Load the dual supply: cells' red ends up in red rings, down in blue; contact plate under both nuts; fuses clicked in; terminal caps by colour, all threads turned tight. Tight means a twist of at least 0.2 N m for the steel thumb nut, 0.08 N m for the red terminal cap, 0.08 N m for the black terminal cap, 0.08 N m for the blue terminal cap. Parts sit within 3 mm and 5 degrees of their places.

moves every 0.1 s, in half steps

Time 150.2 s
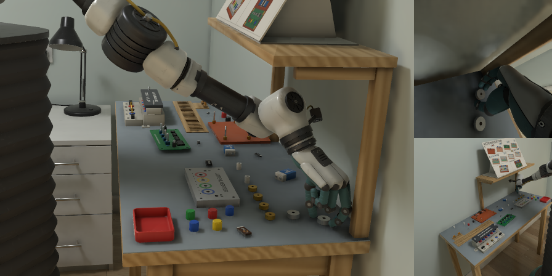C518 R561615488500600501576500435031t515524624i523570625m506570625r490540567l479539560e466534502

hold
hold
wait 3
R493492501
hold
hold
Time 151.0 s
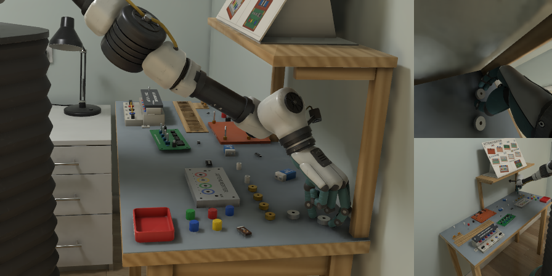C518 R561615488500600500576500435031t515524624i523570625m506570625r490540567l479539560e466534502

hold
Rt500505500i500496500m500495500
hold
Rt500505500i500496500m500495500
Rt500505500i500496500m500495500
Rt500504500i500496500m500495500
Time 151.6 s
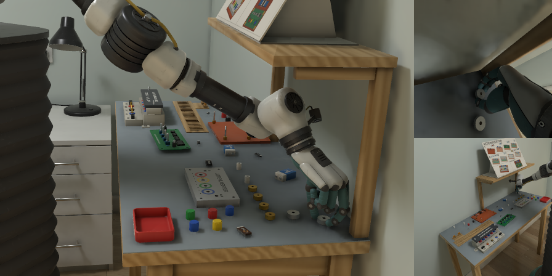C518 R561615488500600500576500435019t515529625i524564625m506564626r490540567l479539560e466534502

Rt500499500i500496500m500500499
Rt500502499i500501500m500499499
Rt500507498i500499500m500497499r500500499l500501499
Rt501512497i500498499m500495499r500500497l501500497
Rt501510498i499496499l501500497
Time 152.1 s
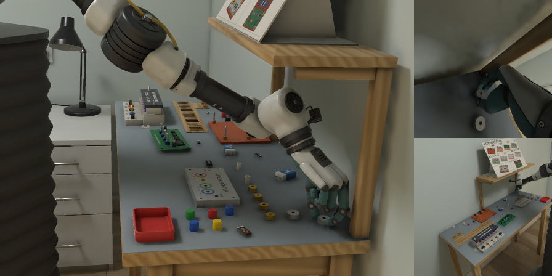C518 R561615488500600500576500435018t515531624i524563625m507564626r490540565l479539558e466534502

R496490501m500494498r500500497l501500497
R496484501t500508498r500500497l501500497
R493478507r500500497
R487476515i500497499r500500497l500500498
R475478535500500497500
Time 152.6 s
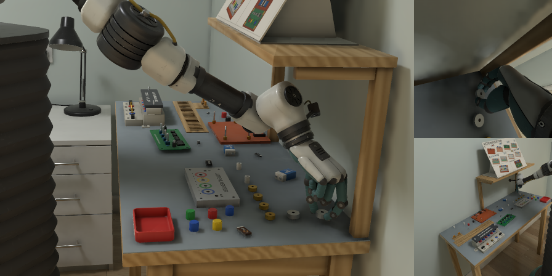C518 R560612489500600500576500435017t515531624i523563625m507564626r491540561l479539554e465532497

R459480559r500500497l500501498
R443480580501498496500
R430478595501496496500t501510497i499496499m499494498r500501498
R423476605501488496500t501511497m499493498l500501499
R422476606500474497500t501512497i499495499r499501499
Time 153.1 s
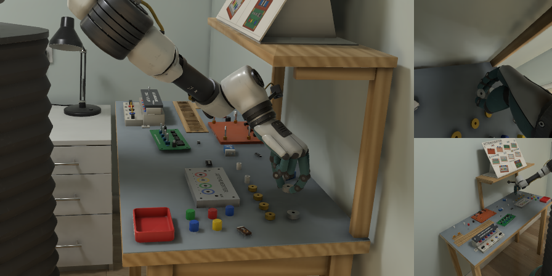C518 R544607512505600501580497440017t515531624i523563625m506564626r491541558l479540552e461525484

R422478603499460499500m500493497r499501499l500501499
R425478598497452500500l500501499
R427478595497448500500r500501499
R427478592499446501500
R428478589499444501500
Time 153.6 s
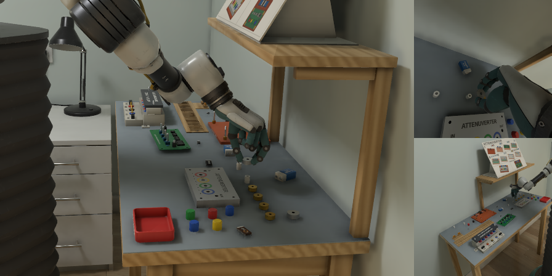C518 R525602536505600500598495480017t515531625i523563625m506563625r490542556l478542551e458522478

R429478588499440501500r500501499
R430480586497438503500
R429480585499438504500
R430480584499436504500t500510497i500497499m500494498
R431480581499432504500t500511497i500496499
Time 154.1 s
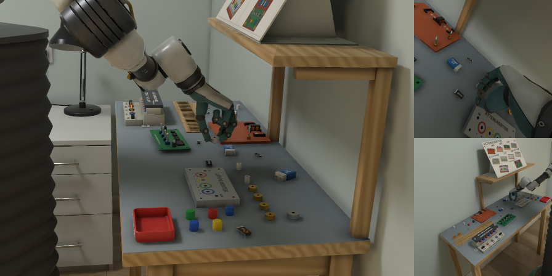C518 R506597558503600500593497536017t515531625i524563625m507563626r490543556l478542551e455524476

R436482572499434504500t500512497
R445484561499436504500m499493497
R459488547500444503500
R475492529500460503500
R487496515500476503500
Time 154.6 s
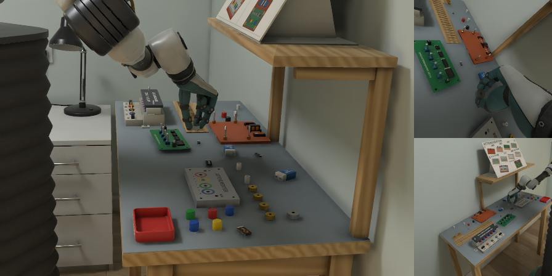C518 R496594569500600500568500573017t515531625i524563625m506563626r490543556l478542551e456523477

R496500507500490500500t501510497m500494498
Rt501508498i499497499m500495498
R499498501500500500500
Rt500508498
hold
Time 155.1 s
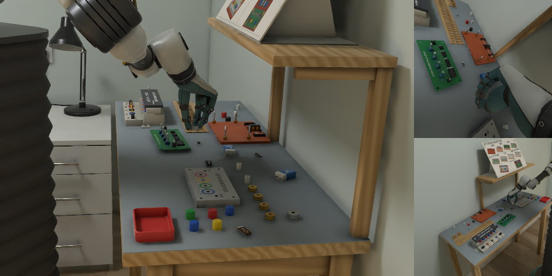C518 R495594570500600500565500576017t515531625i524563625m506563626r490543556l478542551e457522477

B499502503
B494508516
B488518534
B482525549
B481528552
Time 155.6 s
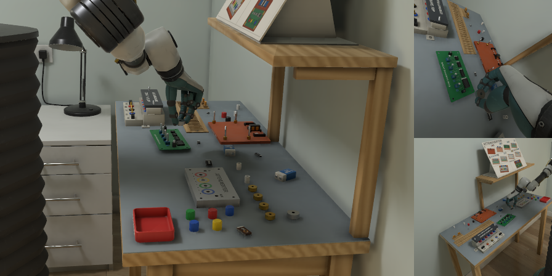C518 R483594582500600500556500583017t515531625i524563625m506563626r490543556l478542551e455522484

B484524544
B491515527
hold
hold
hold
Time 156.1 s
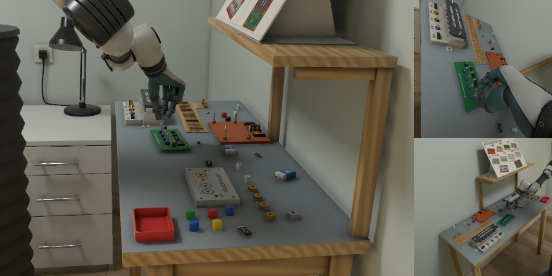C518 R475595589500600500551500586017t515531625i524563625m506563626r490543556l478542551e453522492

hold
hold
hold
hold
hold
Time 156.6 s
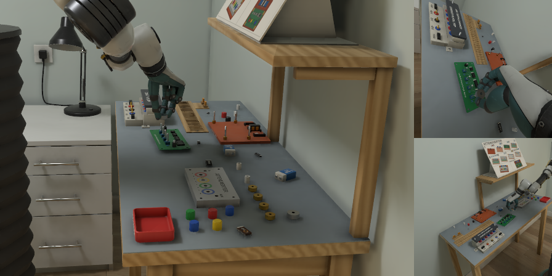C518 R474594589500600500551500586017t515531625i524563625m506563626r490543556l478542551e453522492

R503500503
hold
hold
R496496507500492500500
R493496515501484499500
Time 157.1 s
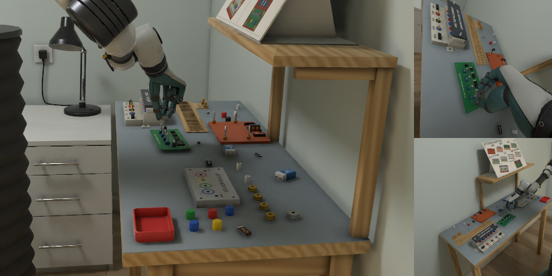C518 R475594590500600500549500587017t515531625i524563625m506563626r490543556l478542551e453522492

R492498530500476497500
R489498546499468499500
R485496568499460499500
R481494585499454496500t500509497
R478492596499452496500t500511497i499496499m500494498
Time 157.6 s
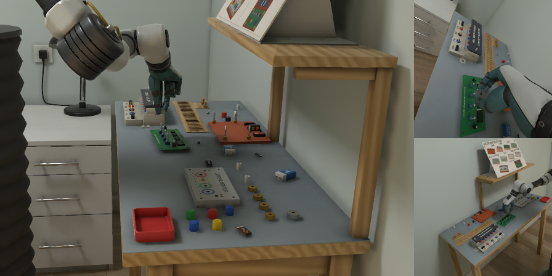C518 R472594603502600500521500598017t515531625i524563625m506563626r490543556l478542551e446539502

R477492603500450497500t500512497i499495499
R475490610500448500500i499495498
R477488614500448500500
R479486614499448501500m500493497
R479486611499448501500
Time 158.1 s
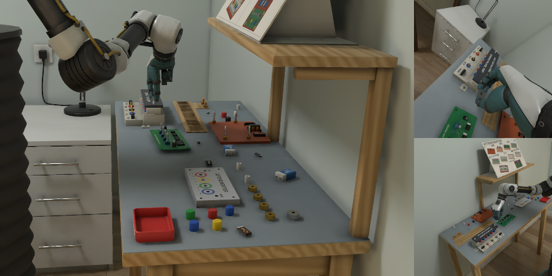C518 R466592631501600500476500597017t515531625i523562625m506564626r490543556l478542551e437555539

R481488587500454503500
R488494556501464501500
R494500525500480500500
R498504507500492500500
R499504499t501508498i500498500m500495499
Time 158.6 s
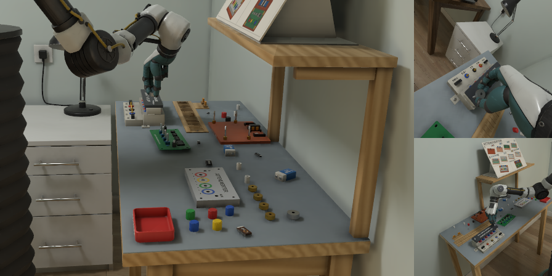C518 R464593645500600499450500587017t515531625i523562625m507563625r490543556l478542551e435552560

hold
hold
Ri499497499m499494498
hold
hold
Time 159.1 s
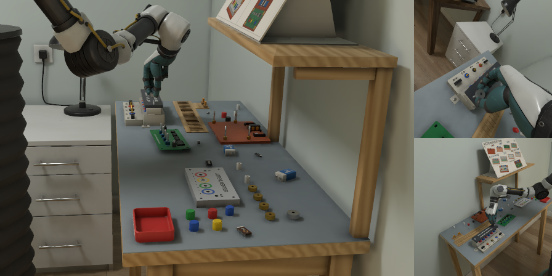C518 R464593645500600500450500587017t515531625i523563625m506564626r490543556l478542551e435552560

hold
R499498496
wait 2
R499496499
hold
R499498499501500499500
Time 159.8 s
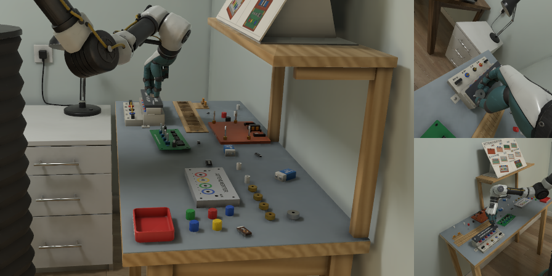C518 R464593645500600500451500587017t515531625i523563625m506563626r490543556l478542551e435552559

R496502499506500494500
R494506497507500493500
R493510496
R497512497
R499514499
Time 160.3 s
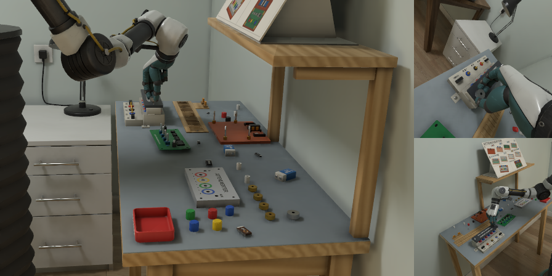C518 R464596644503600503451499587017t515531625i523563625m506563626r490543556l478542551e433554557

R497512500
hold
hold
Ri500497499
hold
R499498499500512500500
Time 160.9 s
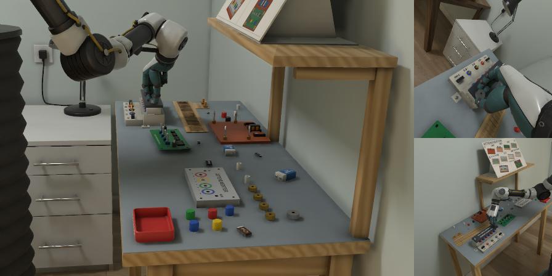C518 R464598644503600503451499587017t515530625i523562625m506563626r490543556l478542551e433554557

R499500501496550504500t500509498
R499502501494584506500
R499500501497602506500t500510497m500494497
R499500501499604501500t500512496i499497499
R499500501500604500500i499496499
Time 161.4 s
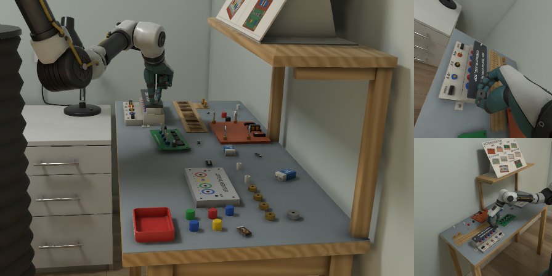C518 R464598644499600500525501597017t515531624i523562625m506563625r490543556l478542551e421560553

R499500501500604497500
R499500499500604497500t501512497
R499498499499592499500
R499500499499556499500
hold
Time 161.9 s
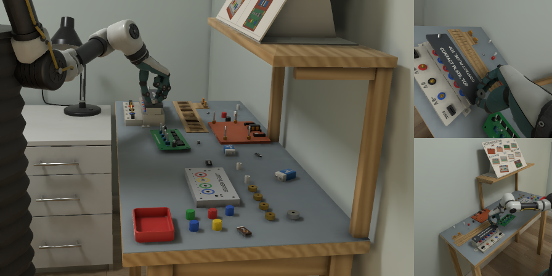C518 R464598645500600500582500558017t514531624i523562625m506563625r490543556l478542551e404562561

R499498499
hold
R501500504500496500500t501508498i500498499m500496498
R509500524500484500500t500502500i500499500m500499500
R515498541500470500500t500499500i500502500m500502500
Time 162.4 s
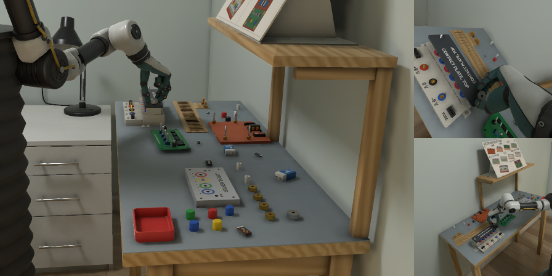C518 R464598647499600500578501563023t513524626i523561624m506562625r490543556l478542551e405562563

R513496546501464499500t501500500i500505501m500506501
R508496537501462499500t501505498
R507496524501462499500
R508496511501462499500t497506498i500501500
R510494502501462499500t496505499m500501500
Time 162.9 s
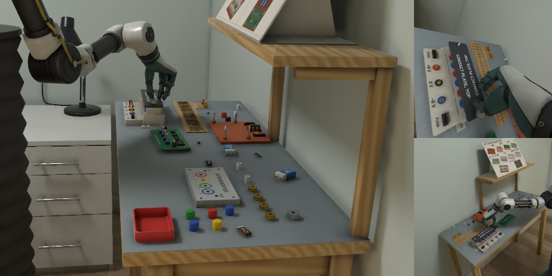C518 R466598654500600500554500584026t518525624i523566625m506568625r490543556l478542551e412559565

R511494492501462499500
R510494485500460500500t494501500
R507496479500460500500
R503498477500462500500t495495501
R496500479500462500500t496493501
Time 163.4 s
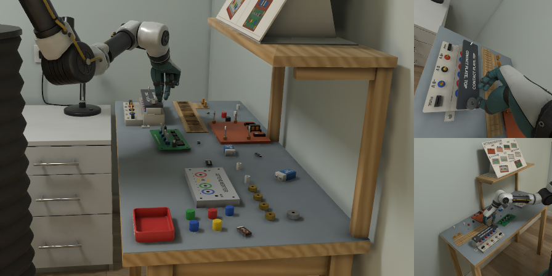C518 R469598650500600500523500597020t512532623i523566625m506568625r490543556l478542551e421558560

R488498481500462500500t498491502
R479496487501462501500t500492501
R473494495501462501500t502495501
R467496501500462500500
R463496505500464500500t505499501
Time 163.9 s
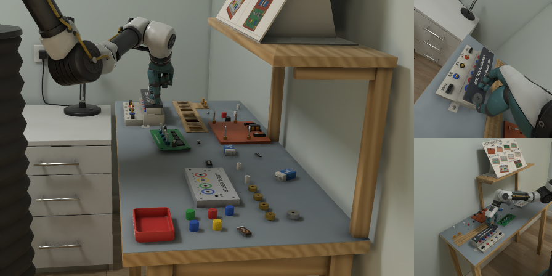C518 R464598648501600500489501599033t508519625i523566625m506568625r490543556l478542551e425558558

R460496511501464501500t507503500
R463496513501464501500t509507500
R469496516501464501500t510513499
R480496517501464501500t506516498
R493496515500462500500t502514498
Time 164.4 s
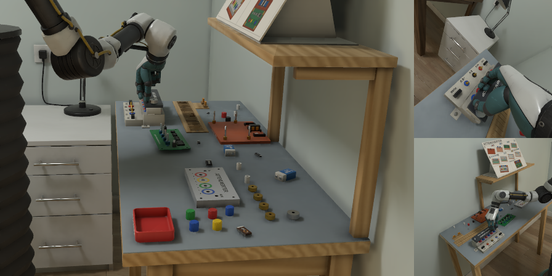C518 R457598651500600500458500591026t518526624i523566625m506568625r490543556l478542551e426555563

R505498509500464500500t498504499i500501500r500499502l500499501
R511496506500464500500t497499500r500497503l501497503
R514496500500464500500t497497501i500502500r500498506l500498505
R517496498500464500500t497495501r500500504
R519498490500464500500t496493501r500500503l500500503
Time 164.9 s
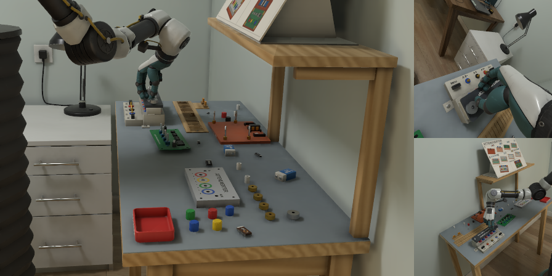C518 R459598652500600500433500574021t518532623i523568625m506568625r490540561l478539555e432548572

R517498486500464500500t496491502r500500502
R510498479500464500500t497489502r500500502l501500502
R500498475499464499500t499489502
R491498470499464499500t501491501
R482498470499464499500t503495501
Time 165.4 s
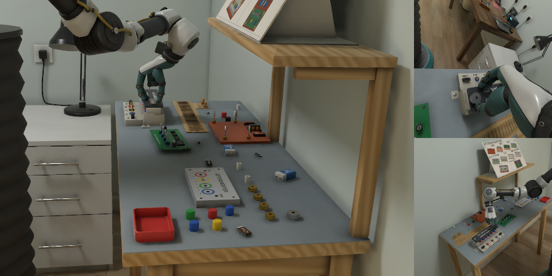C518 R462598648500600500412500548032t510521625i523568625m506568625r490541564l479539558e435543578

R475498471499464501500t505498500
R472496474499462501500t507502500
R469496480499462501500t508507500
R471496487500466500500t506511499
R475496497500474500500t503513499
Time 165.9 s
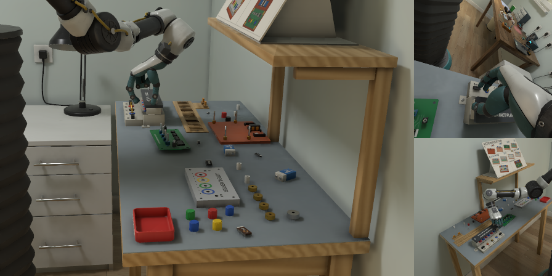C518 R456598642500600500401500515033t518520625i523568625m506568625r490541564l479539558e433543580

R483496508500482500500t501512498
R491496520t499506499
R498496524t497502500
R508496523t496499500
R515498522t495496501
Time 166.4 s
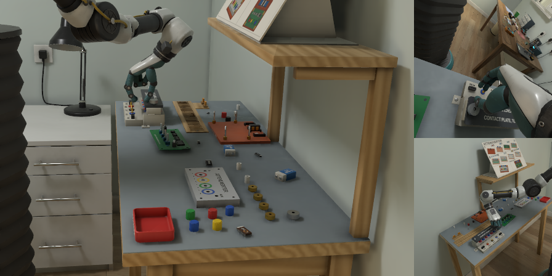C518 R455598646500600499400500509022t519531623i523568625m506568625r490541564l479539558e432537587

R521498519t494493501
R522498509t495490502
R521498496t497489502
R516498485t499490502
R506496477t501494501
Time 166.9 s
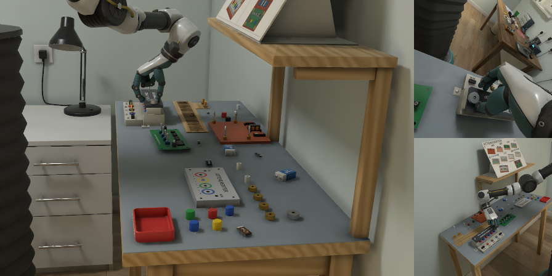C518 R460599648500600500400500510031t510522625i523568625m506568625r490541564l479539558e435528593

R498496474t502497500
R495496480t505500500
R493496490500500500500t507503500
Rt508506500
R494496497t508508499
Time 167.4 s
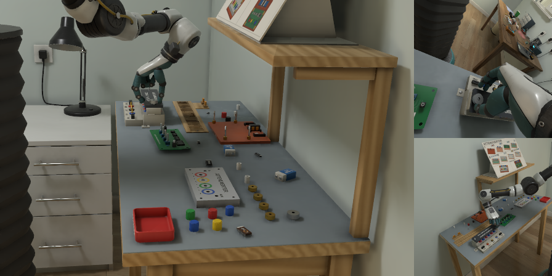C518 R461599645500600500400500509036t512517625i523568625m506568625r490541564l479539558e435534588

Rt507510499
Rt507511499
R490496493t506512498
R483498486t506514498
R476498478t505515498
